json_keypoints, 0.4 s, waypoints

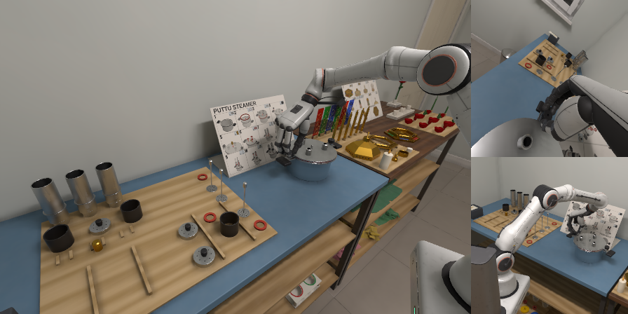R 627 -270 133, -1 0 -100, 44 90 0, 18, tips 21 46 176, 34 85 177, 9 86 177, -14 57 89, -30 57 79. Base. Camera 383 532 571, 46 -73 -50, -84 -54 2
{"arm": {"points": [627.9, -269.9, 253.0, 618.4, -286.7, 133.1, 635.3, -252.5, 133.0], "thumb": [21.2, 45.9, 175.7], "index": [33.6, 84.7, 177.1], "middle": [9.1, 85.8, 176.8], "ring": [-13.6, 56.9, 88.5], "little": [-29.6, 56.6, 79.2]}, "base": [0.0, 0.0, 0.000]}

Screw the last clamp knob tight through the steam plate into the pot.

{"arm": {"points": [626.1, -269.3, 253.1, 615.9, -273.5, 133.1, 635.7, -264.2, 133.1], "thumb": [22.8, 62.0, 170.7], "index": [32.5, 77.7, 175.3], "middle": [8.0, 78.9, 173.8], "ring": [-14.5, 58.1, 82.0], "little": [-29.6, 58.0, 74.9]}}
